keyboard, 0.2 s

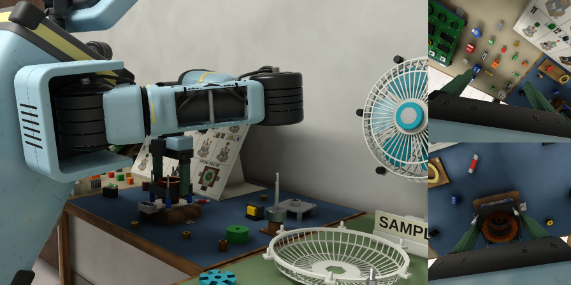R -97 297 1132, 0 100 0, 67 0 -74, 88. L -340 200 1467, 0 100 0, 88 0 -48, 110. Base. Camera 371, 0 17 99, 100 -1 0

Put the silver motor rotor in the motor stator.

R> r22
